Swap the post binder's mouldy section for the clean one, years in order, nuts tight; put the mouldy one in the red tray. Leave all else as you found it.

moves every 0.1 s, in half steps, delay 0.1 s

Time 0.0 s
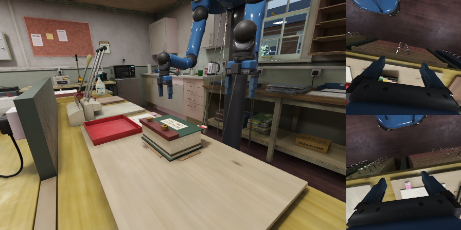C518 R489551501500600500557500418094e536497566 L567534411500600500557500418094e603499478

hold
R500494500
R500486500
R500474500
R500462500
R502462501
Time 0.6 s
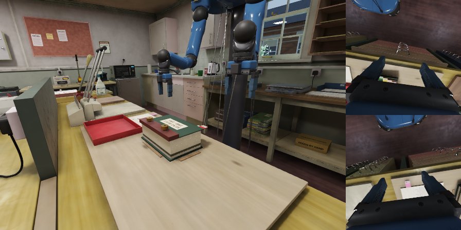C518 R489545501500600500557500418094e535497565 L567534411500600500557500418094e603499478

R502472501
R500484500
hold
hold
hold
B501502500
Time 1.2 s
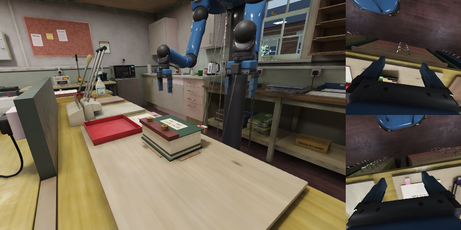C518 R489541501500600500557500418094e535497565 L567534411500600500557500418094e603499478

B504508500
B507515499
B511523499
B514530499
B517536499
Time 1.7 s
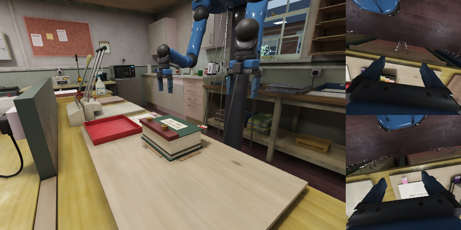C518 R490541493500600500556500417094e537497554 L568533404500600500557500417094e605499468

B520542499
B522547498
B524551498
B526555498
B528558498
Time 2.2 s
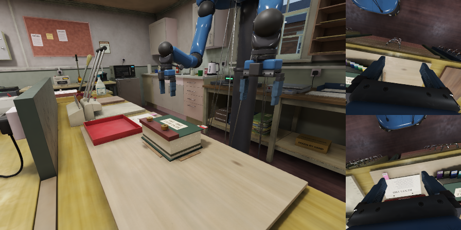C518 R494541465500600500556500417094e542497525 L572534375500600500556500417094e609499438

B528560497
B529561498
B529562498
L501498502 B529561498
B528559497
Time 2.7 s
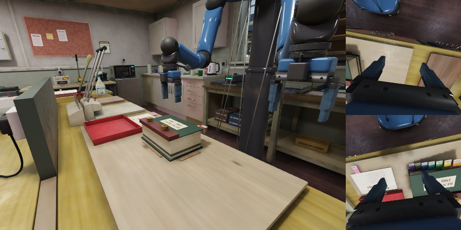C518 R500541429500600500555500417094e547497488 L576534338500600500555500417094e614499401

B527557498
B525553498
B523549498
B521544498
B518539499
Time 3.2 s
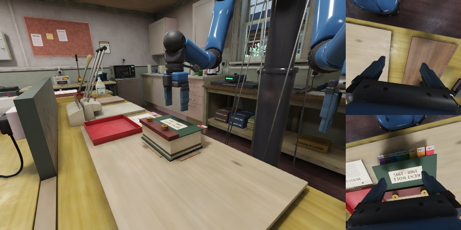C518 R504541396500600500555500416094e552497457 L579534305500600500555500416094e618499369

B515533499
B512526499
B509519499
B506511500
B502504500
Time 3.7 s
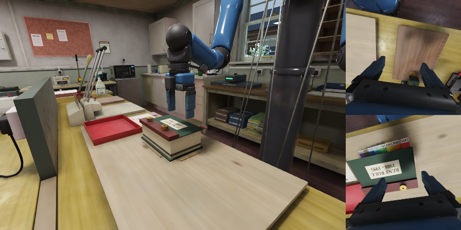C518 R506541380500600500554500416094e554497443 L581534288500600500554500416094e619499354

hold
hold
hold
hold
hold
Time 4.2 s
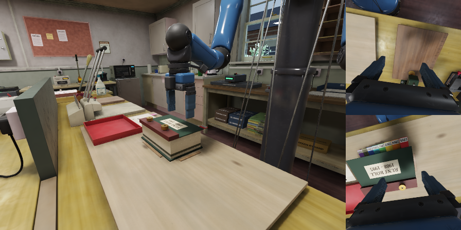C518 R506541381500600500554500416094e554497443 L581533289500600500554500416094e619499355

hold
hold
hold
hold
R497500505500500500460 L492500510498504501460
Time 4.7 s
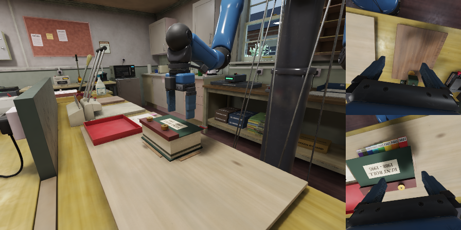C518 R506541380500600500554500416094e554497443 L581534288500600500554500416094e619499354

R493500506500500500460 L481502520498510501460
R489500511500500500460 L464504535500518500460
R482502517500500500462 L447506550500524500500
R474502526 L437508565500528500466
R469502531 L431508573502532499500
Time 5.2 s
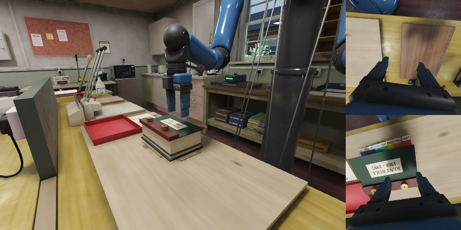C518 R502542383500600500554500416054e552497444 L572535298500600499540499409063e617501360

R464502537 L430508571502534499500
R463504539 L430508569500534500500
R461504540 L430508571501534502500
R459504540 L430508571501532502500
R459502540 L430508571502532499500
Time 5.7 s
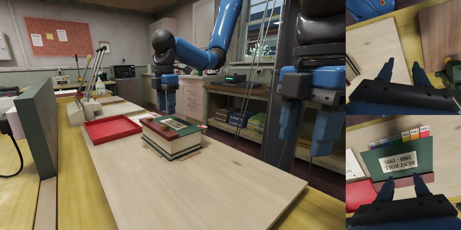C518 R492543394500600500554500416050e549497448 L551537318500600499509499400050e611500366

R459502540 L430508571502534499500
R459504540 L430508571501534502500
R459504540 L430508571501534502500
R459502540 L430508571501532502500
R459502540 L430508569501532502500
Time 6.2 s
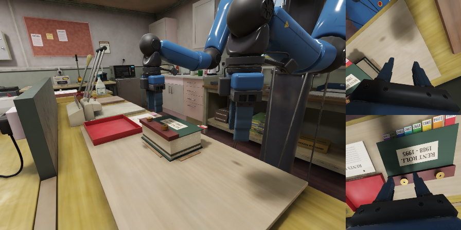C518 R480544405500600500554500416050e544496451 L531540337500600500476500403050e602498369

R459502540 L430508571500534500500
R459504540 L430508571500534500500
R461504538 L430508569501532502500
R461502538 L430508571502534501500
R464502537 L430508571502534499500
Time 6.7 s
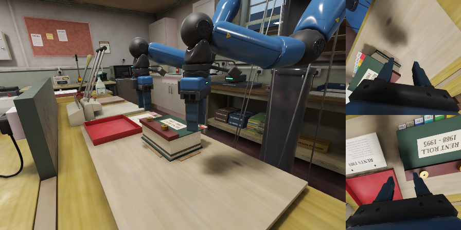C518 R468545416500600500554500416050e538494453 L511543357500600500447500415050e587491374

R468502534 L430508571500532500500
R474502526 L437506565501530502500
R481500520 L445504556501526502500
R487500514 L459504540501520502500
R493500506 L475502523501512502500
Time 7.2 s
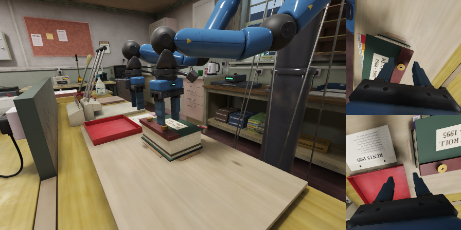C518 R461545423500600500554500416050e534492455 L493545374500600500425500434050e572479380

R499498502 L491500511
L499498502
L500498500500500500500
hold
R500500500 L500500500
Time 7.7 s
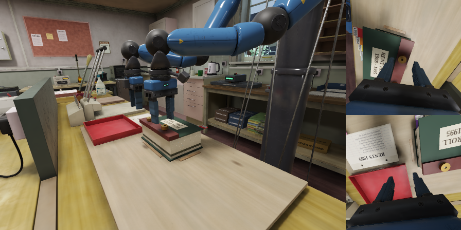C518 R460545424500600500554500416050e533492455 L491545376500600500422500437050e570477381

L500502500500500500488
L504510499
L508518500
L508522500
L504520501
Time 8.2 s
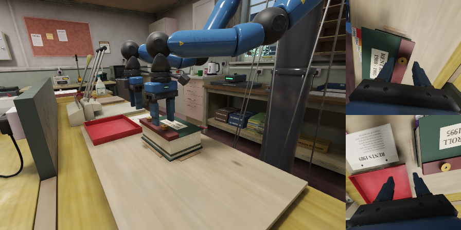C518 R460545424500600500554500416050e533492455 L492548376500600500422500437050e571478381

L501518502
R500500500 L500516500500500500480
L500510500
hold
L500502500500498500500
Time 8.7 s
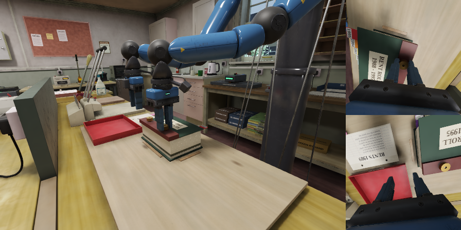C518 R460545424500600500554500416050e533492455 L492552376500600500422500437024e570477381

L500502500500498500494
hold
L500502500500490500500
L500502500500454500500
L500502500500422500500
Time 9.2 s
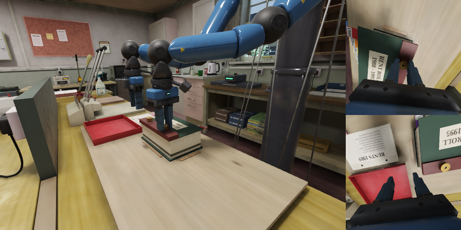C518 R460545424500600500554500416050e533492455 L492552376500600500428500430024e570477381

L500502500500442500500
hold
hold
hold
L500502500500460500500
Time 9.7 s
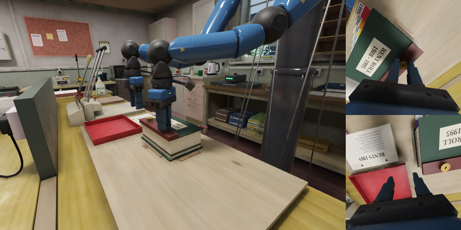C518 R460545424500600500554500416050e533492455 L492552376500600500454500411024e570477381

L500502500500422500500
L500502500500410500500
L500502500500408500500
L500502500500408500500
L500502500500408500500
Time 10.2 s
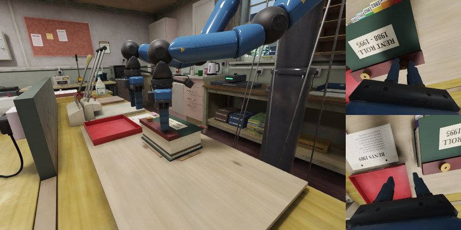C518 R460545424500600500554500416050e533492455 L492552376500600500525500403024e570477380

L501502502500408500500
L501502502500408500500
L501504502500408500500
L501504502500408500500
L501504502500408500500
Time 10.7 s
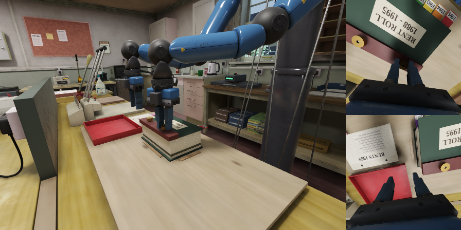C518 R460545424500600500554500416050e533492455 L492552376500600500590500457024e571477380

L501504502500416500510
L501504502500448500503
L499504502500480500500
hold
L500504500
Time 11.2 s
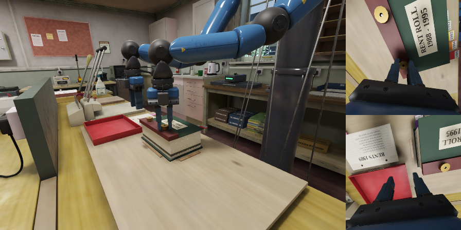C518 R460545424500600500554500416050e533492455 L492552376500600500600500506027e571478381

L505500488
L509498479
L505498474
L499500473
L492500494
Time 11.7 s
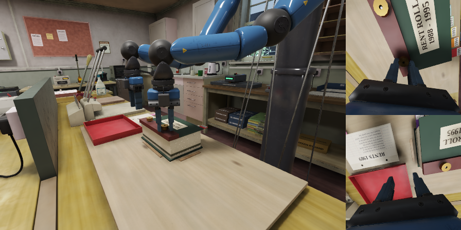C518 R460545424500600500554500416050e533492455 L493552372500600500600500506027e571478378

L488498518
L492498538
L491498552
L497498549
L501498535
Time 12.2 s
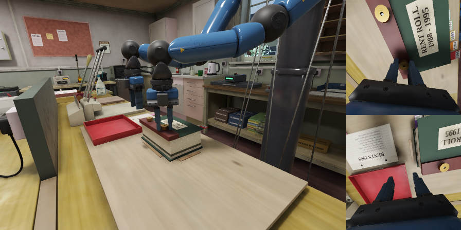C518 R460545423500600500554500416050e533492455 L492552379500600500600500506027e570477382

L506500509
L512500482
L510500460
L507500450
L502500456
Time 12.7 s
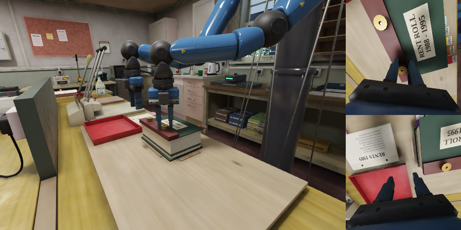C518 R460546424500600500554500416050e533492455 L493552376499600500600501505027e572479380

L497500468
L492500494
L489498520
L492498538
L491498552
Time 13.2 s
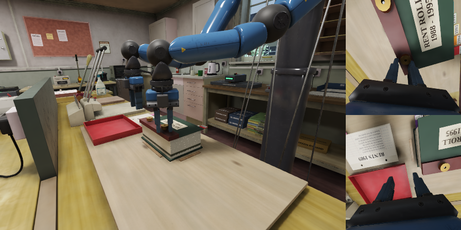C518 R460545423500600500554500416050e533492455 L492552373500600500600500506027e570476380

L496498547
L501498533
L506500509
L512500482
L510498462
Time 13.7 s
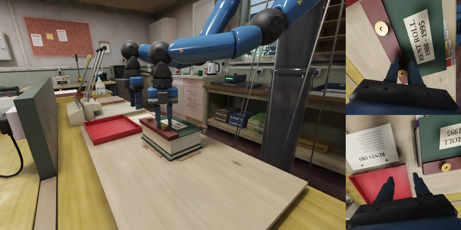C518 R460546424500600500554500416050e533492455 L492552381500600500600500506027e572479382

L507498450
L504498453
L497498468
L492500494
L488500518
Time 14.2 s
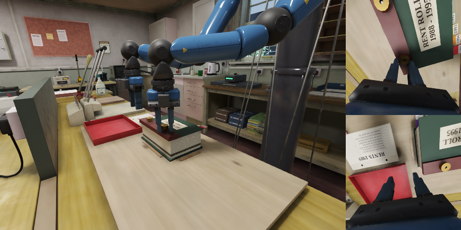C518 R460545423500600500554500416050e533492455 L493552371500600500600500506027e570477378

L492498538
L491498552
L497498549
L501498535
L506500509
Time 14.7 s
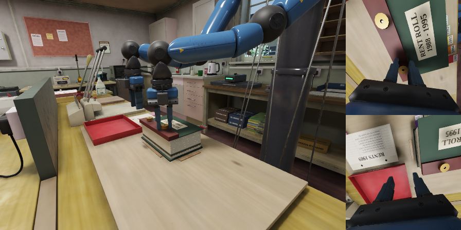C518 R460545424500600500554500416050e533492455 L492552381500600500600500506027e570477383

L512500482
L510500460
L507500450
L502500454
L497500468
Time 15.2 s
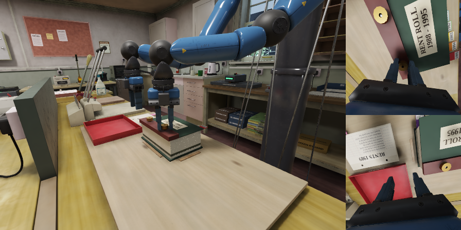C518 R460546424500600500554500416050e533492455 L493552374499600500600501505027e572478379

L492500494
L489498520
L492498539
L491498552
L496498547
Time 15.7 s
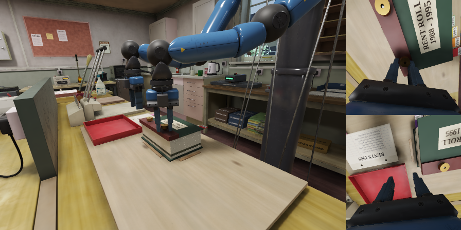C518 R460545423500600500554500416050e533492455 L492552376500600500600500506027e569476381

L501498533
L506500509
L512500482
L510498462
L507498450
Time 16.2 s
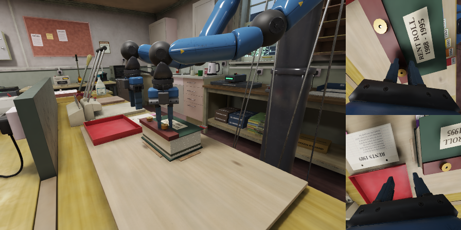C518 R460546424500600500554500416050e533492455 L493552379500600500600500505027e572479381

L504498453
L497500468
L492500494
L488498518
L492498538
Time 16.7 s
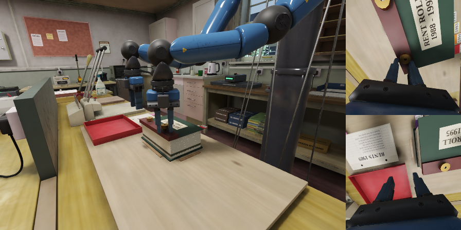C518 R460545423500600500554500416050e533492455 L492552372500600500600500506027e570476379

L491498550
L491498536
L494498514
hold
hold
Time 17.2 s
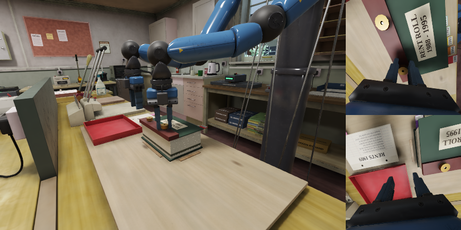C518 R460545424500600500554500416050e533492455 L492552380501600500600499506027e569476382

hold
hold
hold
L497498511
L501498518
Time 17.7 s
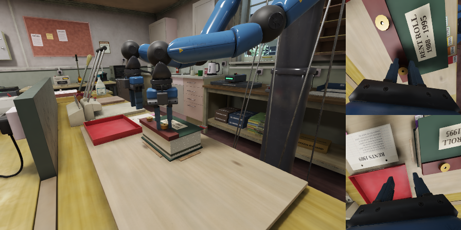C518 R460545424500600500554500416050e533492455 L492552380501600500600499506027e570476382

L507500504
L514502482500500500500
L510500462
L506500453
L503500458
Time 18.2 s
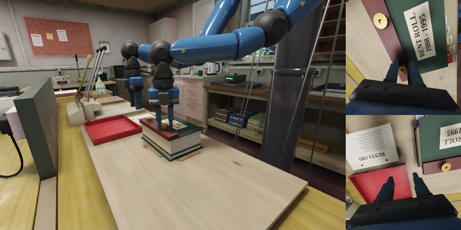C518 R460546424500600500554500416050e533492455 L493552376499600500600501506027e572479380

L496500472
L491498496
L489498520
L492498538
L493498550
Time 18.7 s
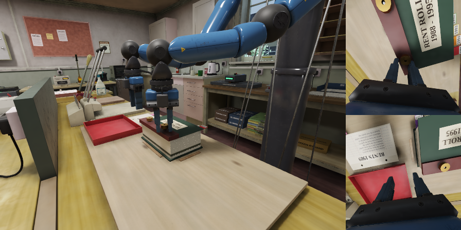C518 R460545423500600500554500416050e533492455 L492552374501600500600499506027e569476380

L498500544
L502500531
L507500504
L511500480
L510498462
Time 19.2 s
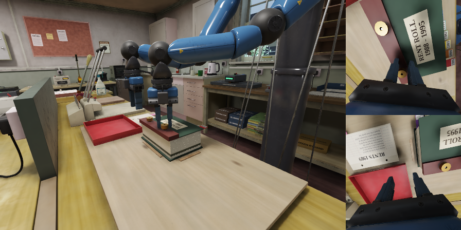C518 R460546424500600500554500416050e533492455 L492552381500600500600500506027e572479382

L508498452
L503502458
L496502472
L491498496
L489498520
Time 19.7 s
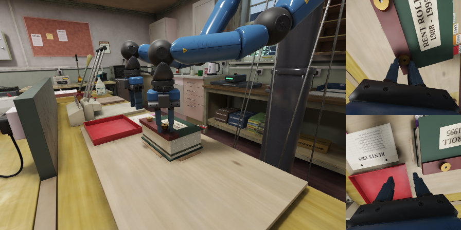C518 R460545423500600500554500416050e533492455 L493552371500600500600500506027e570477378

L492498538
L493498550
L498500544
L502500531
L507500504
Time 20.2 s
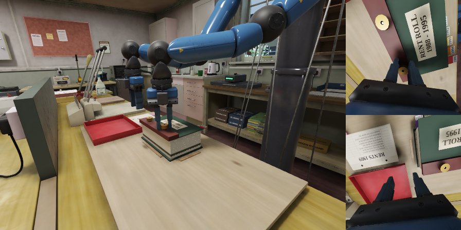C518 R460545424500600500554500416050e533492455 L492552381500600500600500506027e570477383

L512500482
L510498462
L508500452
L503502458
L498500471
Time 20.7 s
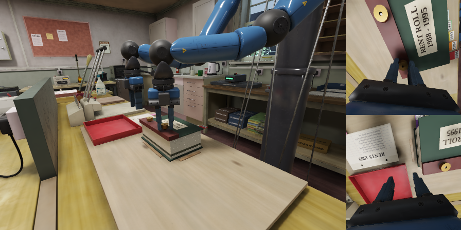C518 R460545424500600500554500416050e533492455 L493552373499600500600501506027e572479379

L491498496
L490498517
L497496526
L501492527500500500491
L503494518
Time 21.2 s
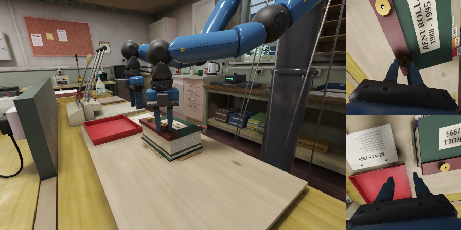C518 R460545424500600500554500416050e533492455 L492552375500600500600500506027e570477380

L502498506500498500500
hold
L500500500500490500500
L500498500500452500494
L500496500500414500500
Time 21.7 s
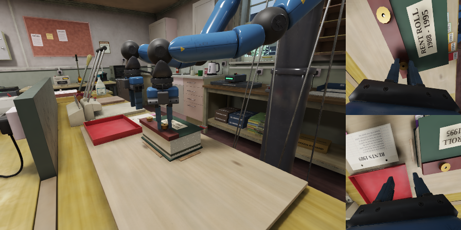C518 R460545424500600500554500416050e533492455 L492551376500600500599500515024e571477381

L500494500500398500500
L500494500500402500500
L500496500500438500500
hold
hold
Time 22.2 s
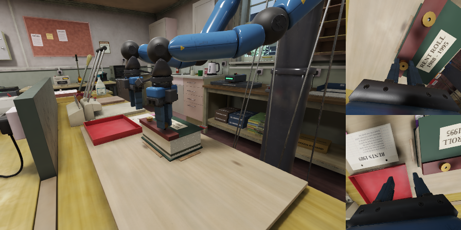C518 R460545424500600500554500416050e533492455 L492550376500600500562499578024e571478380

hold
L500490500
L502482499
L509480494500508500500
R502500499 L516484483500522500500
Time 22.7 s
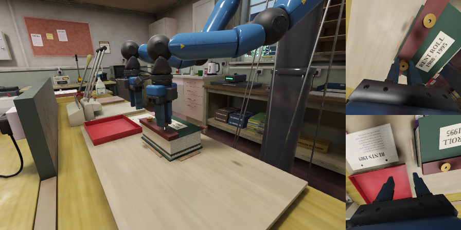C518 R460545424500600500554500416050e533492455 L492548376500600500563500577024e572479380

R506500492500508500500 L534492464500548500500
R514498482500518500500 L553498444500572500500
R524498466500532500500 L565502433500588500500
R532500452500548500500 L568506430500598500500
R541500439500562500500 L560522438500604500500
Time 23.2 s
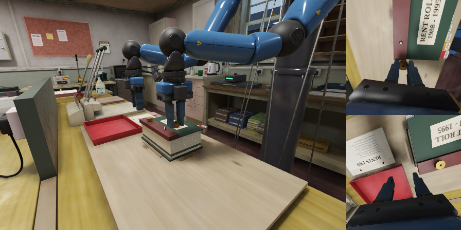C518 R464546418500600500537500407050e536493453 L505546363500600500596500526024e586490375

R546500432500570500500 L547542452500606500500
R545500436500568500500 L527564470498602499500
R539500444500560500500 L511578487498596501500
R527502462500544500500 L503578497500584500500
R516500477498526501500 L502570499500570500500
